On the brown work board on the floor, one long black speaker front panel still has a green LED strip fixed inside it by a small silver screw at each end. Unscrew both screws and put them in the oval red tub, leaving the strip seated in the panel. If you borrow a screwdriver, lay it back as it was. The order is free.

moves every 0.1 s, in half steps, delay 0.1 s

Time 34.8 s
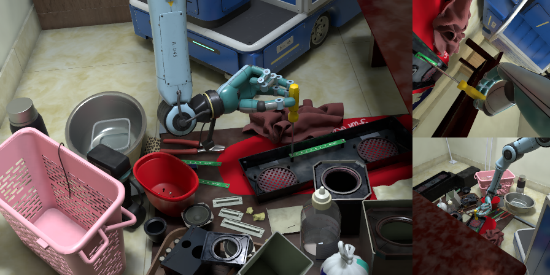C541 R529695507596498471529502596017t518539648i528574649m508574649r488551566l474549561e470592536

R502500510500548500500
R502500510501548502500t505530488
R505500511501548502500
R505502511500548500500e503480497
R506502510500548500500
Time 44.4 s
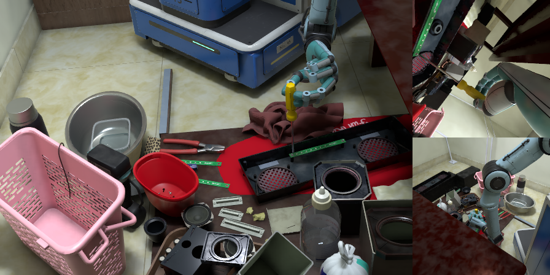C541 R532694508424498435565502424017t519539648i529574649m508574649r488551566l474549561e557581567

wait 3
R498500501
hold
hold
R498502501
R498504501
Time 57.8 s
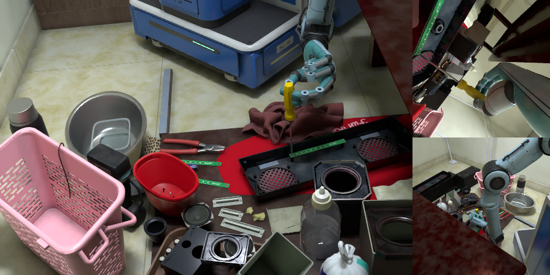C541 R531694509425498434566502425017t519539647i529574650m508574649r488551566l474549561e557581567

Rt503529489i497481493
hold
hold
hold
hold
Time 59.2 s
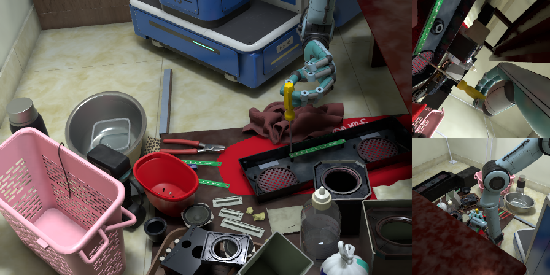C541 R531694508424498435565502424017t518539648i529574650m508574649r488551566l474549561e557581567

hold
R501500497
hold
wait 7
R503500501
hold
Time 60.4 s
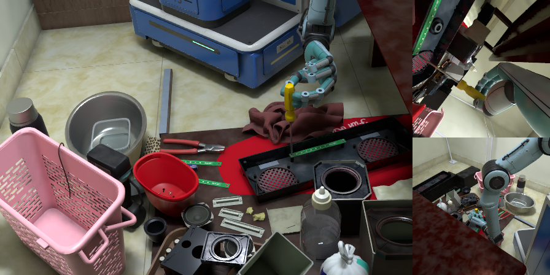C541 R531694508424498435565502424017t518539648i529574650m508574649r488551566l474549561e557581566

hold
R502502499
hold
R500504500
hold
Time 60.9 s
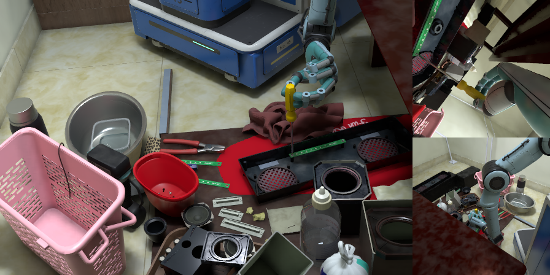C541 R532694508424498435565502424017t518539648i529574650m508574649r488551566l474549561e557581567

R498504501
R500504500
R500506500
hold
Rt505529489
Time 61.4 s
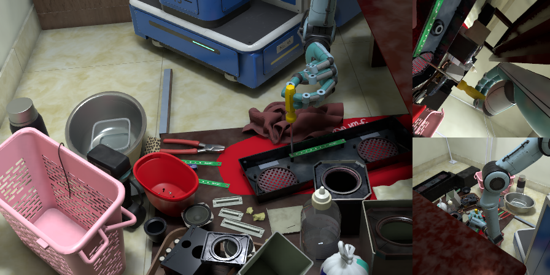C541 R532695507424498435565502424017t518539648i529574649m508574649r488551566l474549561e557582567

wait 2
R499504503
R499506503500498500500
R495506504500482500500
R492506506500464500500
R486506508500450500500
R487506510500442500500
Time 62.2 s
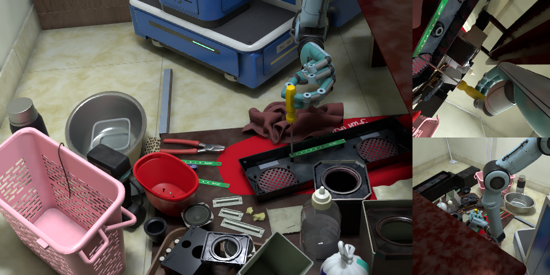C541 R531695507436498423577502436017t517539648i529574649m508574649r488551566l474549561e551583564

R487506510502440499500t506529489i496482493m499484492
R486506508502440499500
R485506506503442501500
R485506506500442500500
R485506506500440500500
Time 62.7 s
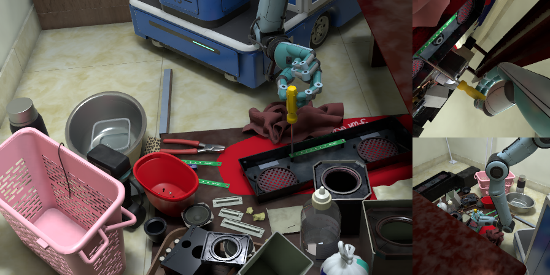C541 R531695507470498405595502470016t517539647i528574649m508574649r488551566l474549561e533585553

R484506504500440500500
R484504504502438499500
R484504503502438499500
R486504502502438499500t508529489m498484492
R487504499500440500500
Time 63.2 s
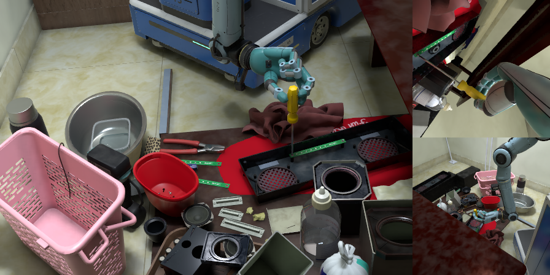C541 R530695507512498401599501512016t517539647i528574649m508574649r488551566l474549561e500585541

R486504497500440500500
R488504497501440502500
R487504495501438502500
R489504494501438502500
R489504494503440501500
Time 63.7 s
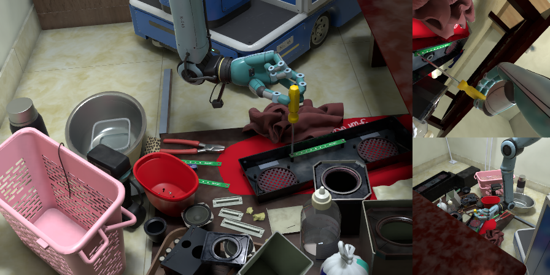C541 R530695507553497415585502553016t517539647i528574649m507574649r488551566l474549561e475583537

R490504491503440501500
R492504490503440501500
R494504490501444502500
R496504495501460502500
hold
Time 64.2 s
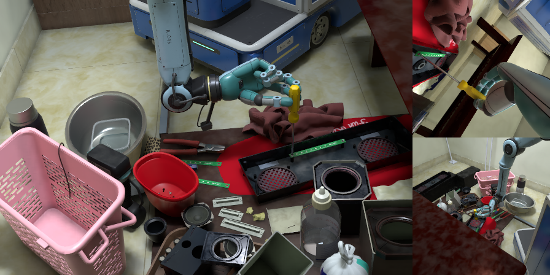C541 R529695507583498445555502583016t518539647i528574649m507573649r488551566l474549561e467585535

hold
hold
hold
R500498500
R500492500500500500500
R501488502500506500500
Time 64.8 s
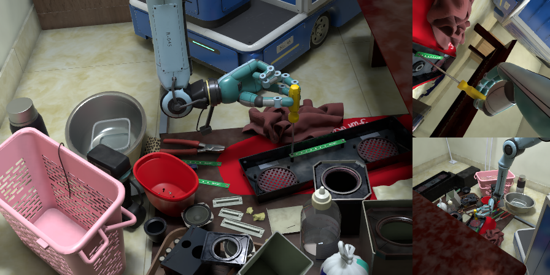C541 R529695507586498449551502586016t518539648i528574649m507573649r488551566l474549561e467585535

R503488503500518500500e500478489
R508492508500544500500
R512496512499570498500t503530489i497481493m500487494
R513498514500586500500
R511500515500590500500
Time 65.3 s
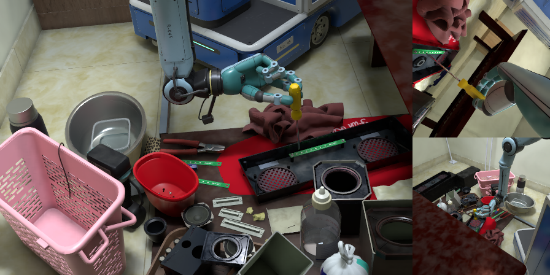C541 R530693507573498431569502573017t521539648i528574649m507572648r488551566l474549561e469581534

R509500511501588502500
R509502511501582502500
R510502509498578501500
R512500508498572501500t502530488
R513500505498570501500
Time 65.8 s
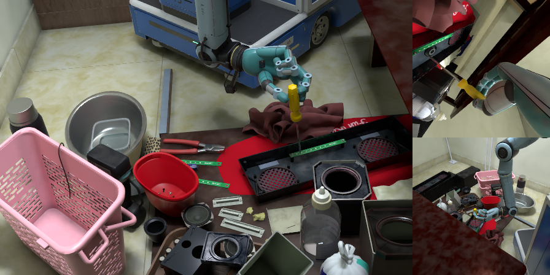C541 R530693507518499402598502518017t520539648i528574649m508572649r488551566l474549561e493582538

R513498505498570501500
R512498503496570502500
R514496503496570502500
R515496500498572501500
R517496499497576499500
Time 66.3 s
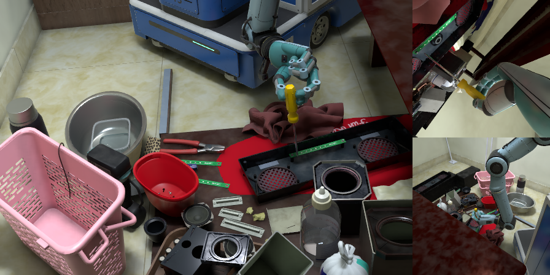C541 R530693507468498405595503468017t520539648i528574649m508572649r488551566l474549561e531583551

R518498497499576498500t501530488
R515502500499564498500
R513502501501546497500
R508504503502526499500
hold
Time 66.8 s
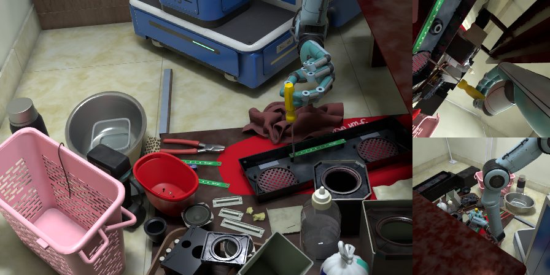C541 R531693507428498431569502428017t519539648i528574649m508573649r488551566l474549561e555581566

hold
hold
hold
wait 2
R499498498
hold
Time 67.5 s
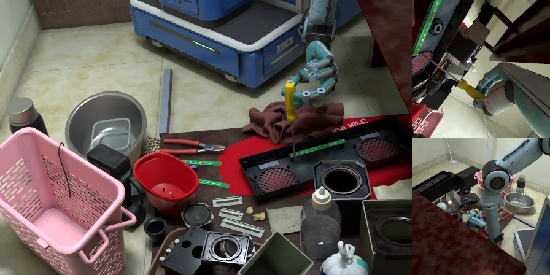C541 R532694508424498435565502424017t519539648i527574649m508573649r488551566l474549561e557581567

hold
hold
R496498502504500500500
R494498502507500501500
R494498502507500501500t501530488i498482493
hold
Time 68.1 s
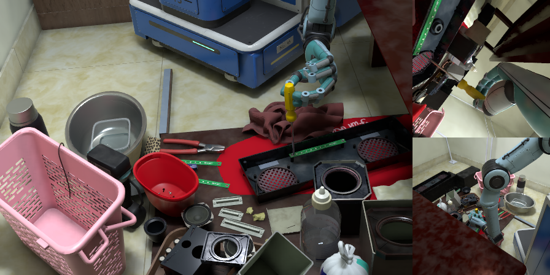C541 R531693508424499435565504424017t519539648i528574649m508573649r488551566l474549561e557580566

hold
hold
R500500500
hold
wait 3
R501500502
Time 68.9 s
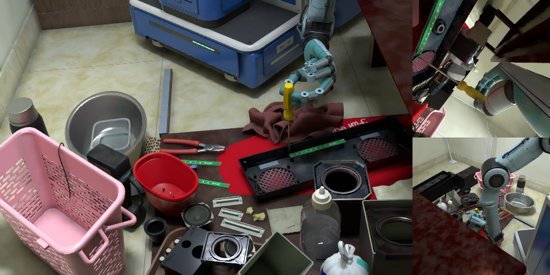C541 R531693508424500435565506424017t517539648i528574649m508573649r488551566l474549561e557579566

hold
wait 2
R506500493498500501500
R508500488496500500500
R508500488
R504502494497500499500
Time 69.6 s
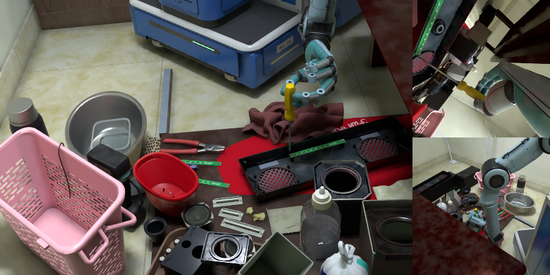C541 R531694507424499435565505424017t517539648i528574649m508573649r488551566l474549561e557579566

hold
hold
hold
R502498499t504530488i497483494
R504500498
hold
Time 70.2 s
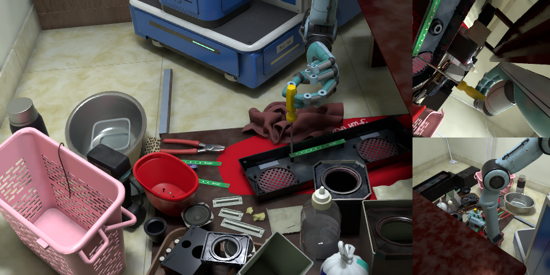C541 R532694506424499435565504424017t517539648i528574649m508573649r488551566l474549561e557580566

hold
R500502500
hold
R500504500
R500504500
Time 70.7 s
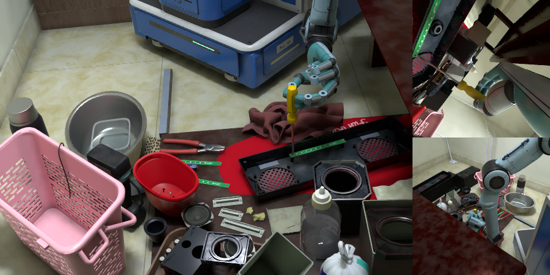C541 R532694506424499435565504424017t518539648i528574649m508573649r488551566l474549561e557581566

R500506500
R500506500
hold
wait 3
R499498503
R499492503
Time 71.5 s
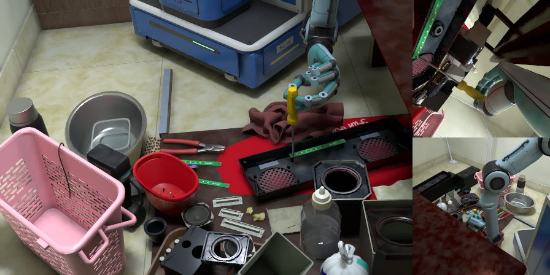C541 R533695506424499435565504424017t517539648i528574649m508573649r488551566l474549561e556582567

R499490503
R500490500
hold
R498498501
hold
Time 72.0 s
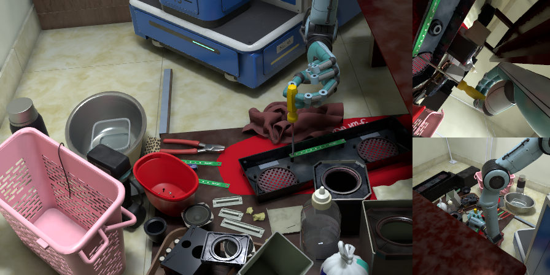C541 R532694506424499435565504424017t518539648i528574649m508573649r488551566l474549561e557580566

hold
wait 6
R499500503
R498500505t505530488i498483494m498486494
hold
hold
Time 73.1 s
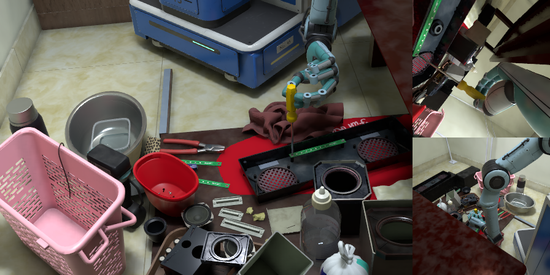C541 R532694507424499435565504424017t518539648i529574649m507573649r488551566l474549561e557580566

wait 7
R499498503
R497498503
hold
R498502501
hold
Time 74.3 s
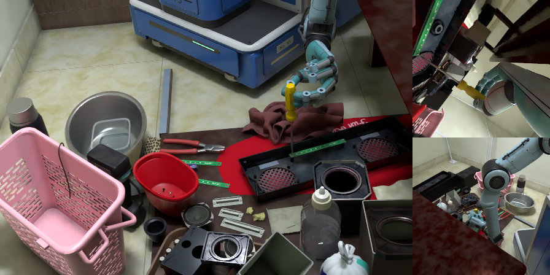C541 R532694508424499435565504424017t518539648i529574649m507573649r488551566l474549561e557580567

R500504500
R500504500
R500504500
hold
R502502499
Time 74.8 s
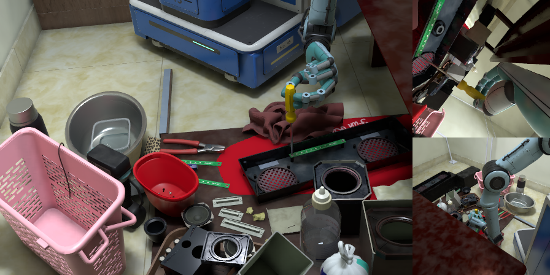C541 R532695507424499435565504424017t518539648i529574649m507573649r488551566l474549561e557581567

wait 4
R498504501
R498506501500496500500
R495504504500480500500
R492504506500460500500
R489504509500446500500e434512452
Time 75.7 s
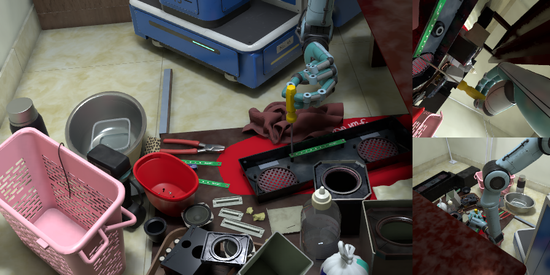C541 R532695507431498427572503431017t517539648i529574649m507574649r488551566l474549561e554582565

R489504509502440499500
R489506509502438499500
R485506506502438499500
R485506506500436500500
R483504507500436500500
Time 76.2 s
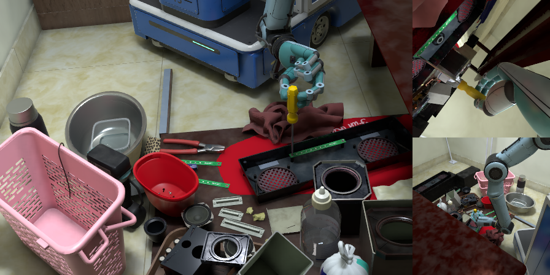C541 R531695507465499406593504465016t517540647i529574650m507574650r488551566l474549561e538583554

R483504507500436500500
R484504504502436499500i497482493
R484504503502436499500
R486504502500434500500
R485504500500434500500
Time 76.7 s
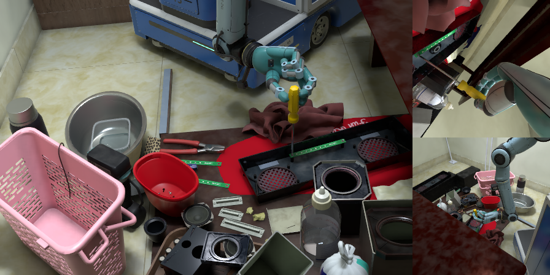C541 R531695507509499400600503509016t517540647i528574649m507574650r488551566l474549561e503584540

R486504497500434500500
R486504497501436502500
R485504495501436502500
R487504495501436502500
R488504492501436502500
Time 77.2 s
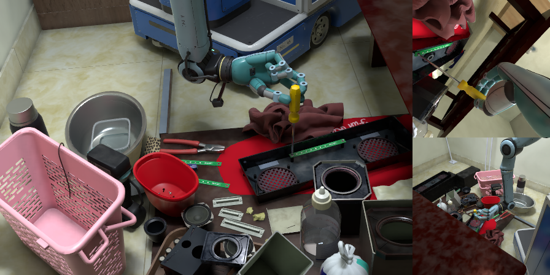C541 R530695507553498415585503553016t517540647i528574649m507574650r488551566l474549561e476582536

R490504491501436502500
R490504491501436502500
R492504490501436502500
R494504490502436504500
R495504489502436504500
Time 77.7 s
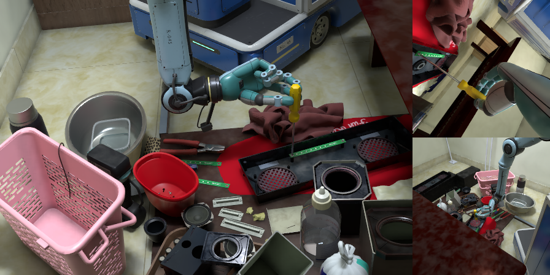C541 R530695507586498448552503586016t517540647i528575650m507574650r488551566l474549561e468584535

R495502489501440502500
R497502493501460502500
R499500498
hold
R501500502500500500500
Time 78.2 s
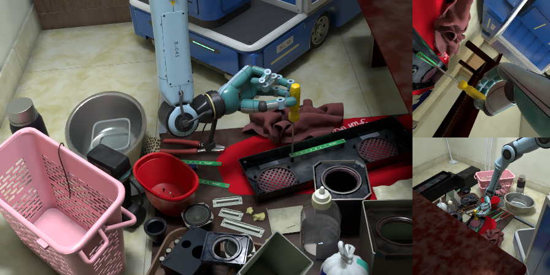C541 R529695507597499477523503597016t517540647i528575650m507574650r488551566l474549561e471591535

hold
hold
R500500500500502500500
R502500504500514500500
R503500507500530500500
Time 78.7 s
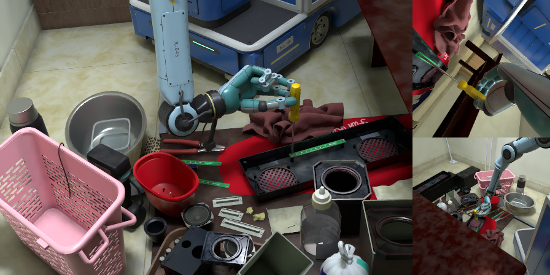C541 R530695507597499475525503597016t518540647i529575650m507574650r488551566l474549561e470590535

R502500510500542500500
R502500510498546501500
R502500510501548502500
R504500509501548502500
R504500509500548500500
